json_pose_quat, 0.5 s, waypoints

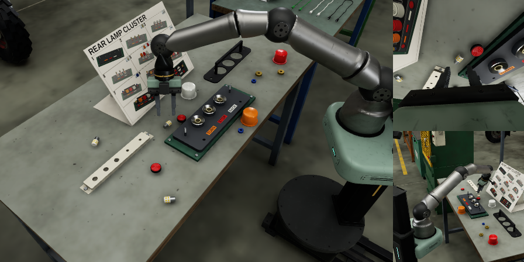R 725 43 64, -4 36 -93, -99 -12 0, 40. Base. Camera 566 834 810, 5 -69 -73, -100 -7 1
{"arm": {"position": [0.725, 0.043, 0.064], "rotation": [0.124, -0.734, 0.653, 0.137], "gripper": 0.040}, "base": [0.000, 0.000, 0.000]}

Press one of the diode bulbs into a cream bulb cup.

{"arm": {"position": [0.719, 0.039, 0.059], "rotation": [0.258, -0.505, 0.808, 0.160]}}
